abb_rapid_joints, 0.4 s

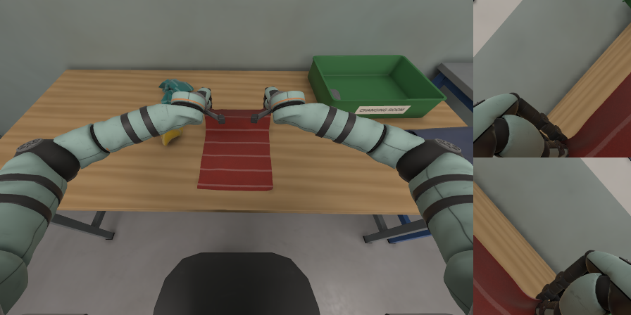R joints 66 43 -59 98 38 -80 94, 633 -105 117, 37 1 -93, 93 4 37, 0, tips 12 32 105, 18 41 105, 4 40 105. L joints 66 41 -59 98 38 -80 95, 632 96 115, 37 -1 -93, -93 5 -37, 0, tips 12 -34 105, 18 -43 106, 2 -40 104. Torso joints 225. Base. Head 0 48. Camera 148 0 535, 55 0 -84, 0 -100 0
T_ROB_R: MoveAbsJ [65.7,42.5,-58.6,98.1,37.8,-79.9,94.2], vmax, fine, tool0;
T_ROB_R: g_MoveTo 0.0;
T_ROB_R: Set_thumb [12.3,31.9,104.8];
T_ROB_R: Set_index [18.5,40.5,105.0];
T_ROB_R: Set_middle [3.5,39.6,105.0];
T_ROB_L: MoveAbsJ [66.2,41.5,-59.1,97.6,37.9,-80.2,94.6], vmax, fine, tool0;
T_ROB_L: g_MoveTo 0.0;
T_ROB_L: Set_thumb [12.5,-33.8,105.1];
T_ROB_L: Set_index [18.1,-42.9,105.7];
T_ROB_L: Set_middle [1.9,-39.9,104.3];
Set_torso [224.7];
Set_base [0.0,0.0,0.0];
Set_head [0.0,48.1];

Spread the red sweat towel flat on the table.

T_ROB_R: MoveAbsJ [66.3,39.3,-61.7,87.6,30.5,-69.0,92.4], vmax, fine, tool0;
T_ROB_R: Set_thumb [16.2,60.0,90.3];
T_ROB_R: Set_index [15.3,21.7,94.4];
T_ROB_R: Set_middle [4.4,31.4,100.0];
T_ROB_L: MoveAbsJ [66.0,37.9,-61.3,86.9,30.4,-69.6,92.3], vmax, fine, tool0;
T_ROB_L: Set_thumb [16.1,-63.3,90.4];
T_ROB_L: Set_index [15.7,-23.6,96.1];
T_ROB_L: Set_middle [3.7,-33.6,100.7];
Set_torso [223.6];
Set_base [0.0,-0.1,0.0];
Set_head [-0.1,48.1];
